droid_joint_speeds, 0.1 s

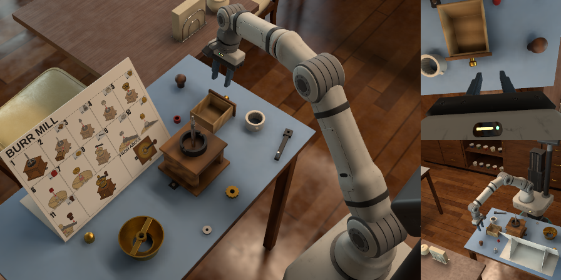R joints 9 43 65 10 75 -111, 711 -64 66, -2 17 -99, 99 17 0, 40. Torso joints 329. Camera -115 705 1245, 45 -40 -80, -65 -76 1

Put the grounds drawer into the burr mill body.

[0.03, -0.08, -0.15, -0.01, 0.23, 0.01, 0.64, 0.001]
